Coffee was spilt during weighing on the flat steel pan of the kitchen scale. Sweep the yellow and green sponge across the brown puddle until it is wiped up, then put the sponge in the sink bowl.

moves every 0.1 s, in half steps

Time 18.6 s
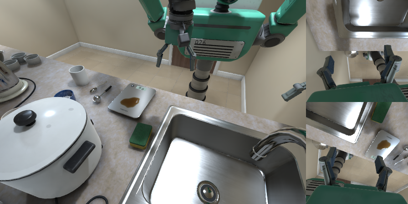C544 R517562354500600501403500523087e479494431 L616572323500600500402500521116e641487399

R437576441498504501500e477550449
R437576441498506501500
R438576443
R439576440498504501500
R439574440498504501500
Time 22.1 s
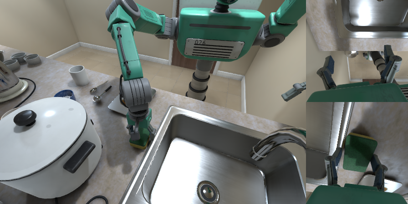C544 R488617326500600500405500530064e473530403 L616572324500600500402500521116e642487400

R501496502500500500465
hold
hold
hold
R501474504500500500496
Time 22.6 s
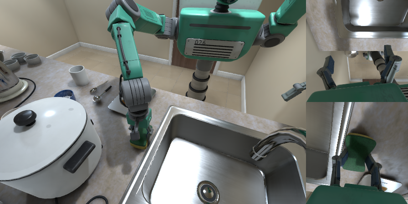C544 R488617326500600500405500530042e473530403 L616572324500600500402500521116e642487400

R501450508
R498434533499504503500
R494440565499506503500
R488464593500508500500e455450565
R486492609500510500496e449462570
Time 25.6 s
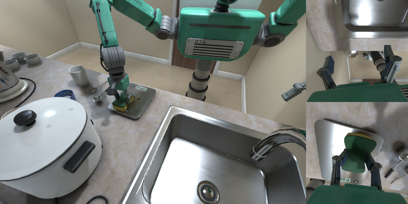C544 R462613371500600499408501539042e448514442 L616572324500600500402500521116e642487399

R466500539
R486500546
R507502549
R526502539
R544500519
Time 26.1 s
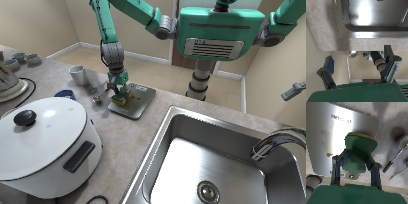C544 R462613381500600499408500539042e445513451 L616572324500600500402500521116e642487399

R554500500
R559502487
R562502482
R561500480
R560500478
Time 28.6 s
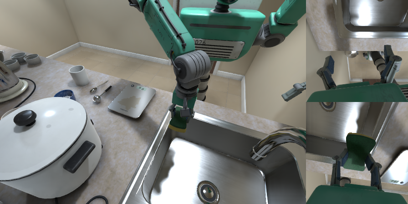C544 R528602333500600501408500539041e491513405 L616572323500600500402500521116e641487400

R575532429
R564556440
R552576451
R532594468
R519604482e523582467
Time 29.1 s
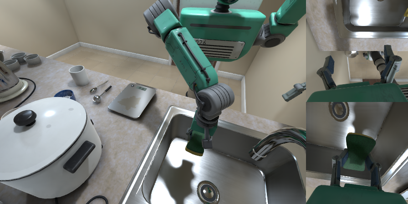C544 R542621320500600502408500539041e507531391 L617572323500600500402500521116e642487400

R506610493
R498610501
R495610504
R495604504
R497586503
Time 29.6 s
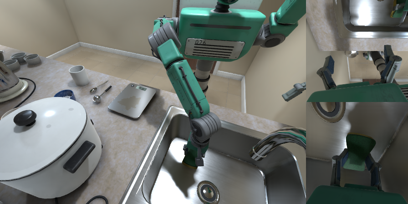C544 R542649319501600501408500539041e511550386 L617572323500600500402500521116e642487400

R499564503
R497544503
R497534503e499540498
R499518503
hold
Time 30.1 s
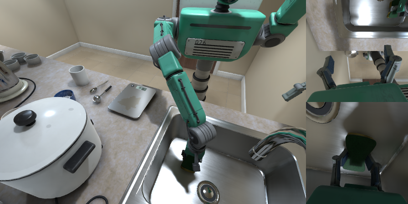C544 R542659319501600501408500539042e512559385 L616572323500600500402500521116e642487400

hold
hold
R497500503500500500540
R497498503500500500540
R499498503500500500540
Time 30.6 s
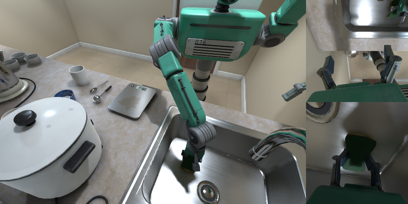C544 R542659319500600501408500539041e512559385 L617572323500600500402500521116e642487400

R499498503500500500540
R499498503500500500540
R499498503500500500532
hold
hold
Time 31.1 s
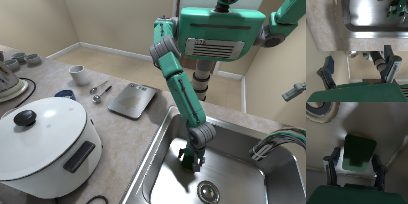C544 R542659319500600501408500539084e512559385 L617572323500600500402500521116e642487400

hold
hold
R499482503497500499524
R499460503
R499430503500500500500
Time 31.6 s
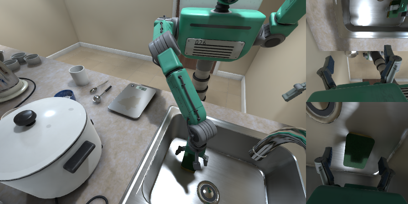C544 R542655319501600500408501539110e511556385 L617572323500600500402500521116e642487400

R499404503
R499384503
R499380503e484438515
R500382506
R501382508
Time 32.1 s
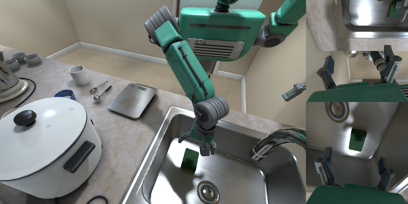C544 R542626319501600500408501539110e508538389 L616572323500600500402500521116e642487400

R507384517
R512386530
R519394546
R524402559e492432538
R525422561e490444534
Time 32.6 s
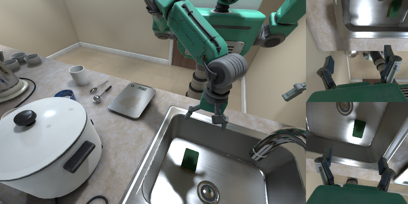C544 R547599329501600500408501539110e507517398 L617572323500600500402500521116e642487400

R520444550
R513468533
R507486517
hold
hold
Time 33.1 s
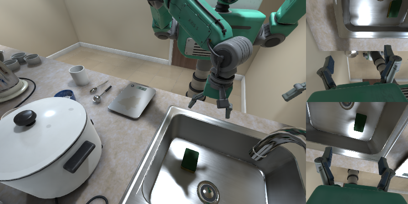C544 R550594335500600500408500539110e506510403 L617572323500600500402500521116e642487399

hold
hold
hold
R497498503
hold
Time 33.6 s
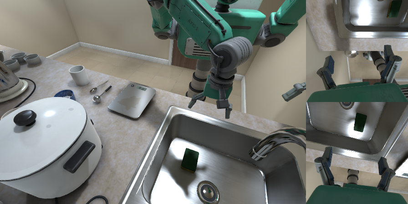C544 R549594335501600501408500539110e506510403 L617572323500600500402500521116e642487400

R496498501
hold
hold
hold
hold
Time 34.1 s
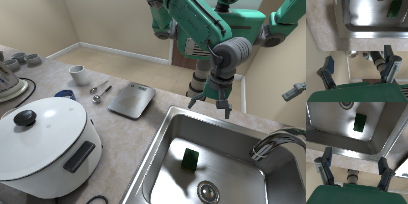C544 R549594335501600501408500539110e506511403 L616572323500600500402500521116e642487400

hold
hold
hold
hold
hold
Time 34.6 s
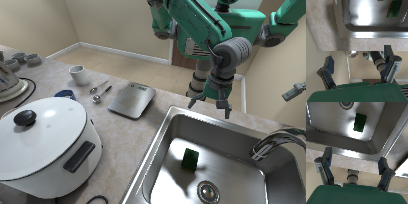C544 R549594335501600501408500539110e506511403 L616572323500600500402500521116e642487400

hold
hold
hold
hold
hold
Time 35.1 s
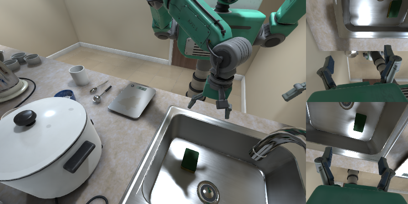C544 R549594335501600500408500539110e506511403 L616572323500600500402500521116e642487400

done
